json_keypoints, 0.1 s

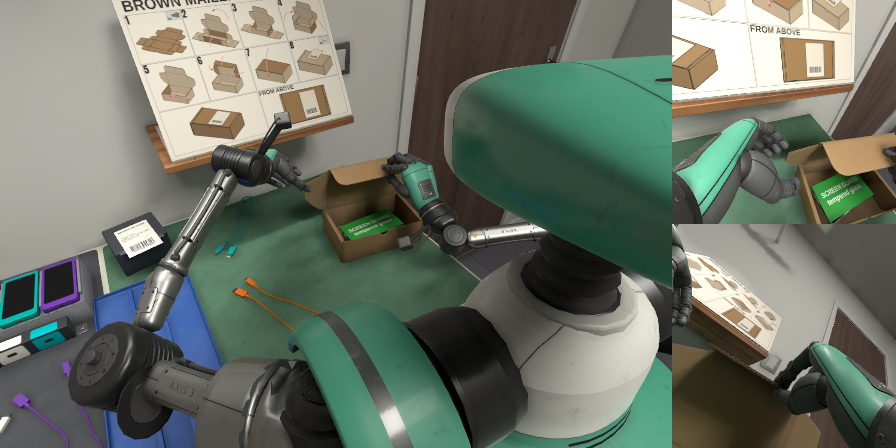R 554 -142 1043, 97 7 -22, 22 2 98, 3, tips 15 37 125, 21 54 127, 7 55 125, -13 54 123, -28 52 109. L 586 66 1058, 1 -67 -75, -100 -1 0, 45, tips 15 -17 125, 21 -77 125, 4 -77 125, -12 -77 122, -28 -79 109. Base. Camera -72 279 1502, 70 -32 -64, -43 -90 -2
{"right": {"points": [436.9, -149.6, 1069.7, 551.1, -141.9, 1032.0, 556.2, -141.4, 1054.5], "thumb": [15.0, 36.5, 124.6], "index": [21.1, 53.9, 126.6], "middle": [6.6, 55.4, 125.3], "ring": [-13.4, 54.4, 122.6], "little": [-28.0, 51.6, 109.1]}, "left": {"points": [584.7, 145.5, 1147.3, 553.6, 65.1, 1057.8, 618.3, 65.9, 1058.0], "thumb": [15.0, -17.3, 124.6], "index": [20.5, -76.9, 125.0], "middle": [4.1, -77.1, 125.1], "ring": [-12.3, -77.4, 121.7], "little": [-27.6, -79.1, 109.0]}, "base": [0.0, 0.0, 0.000]}

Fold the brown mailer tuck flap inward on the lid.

{"right": {"points": [448.7, -146.5, 1078.2, 558.3, -142.1, 1025.5, 569.4, -141.4, 1064.0], "thumb": [15.0, 27.0, 124.1], "index": [21.1, 67.6, 124.6], "middle": [6.1, 67.5, 124.8], "ring": [-13.0, 66.0, 122.1], "little": [-28.0, 65.6, 109.1]}, "left": {"points": [585.2, 145.5, 1147.0, 554.0, 65.0, 1057.5, 618.8, 65.9, 1057.6], "thumb": [15.2, -17.0, 123.8], "index": [20.5, -77.1, 125.0], "ring": [-12.4, -77.2, 121.7], "little": [-27.7, -79.7, 108.7]}, "base": [0.0, -0.1, 0.000]}
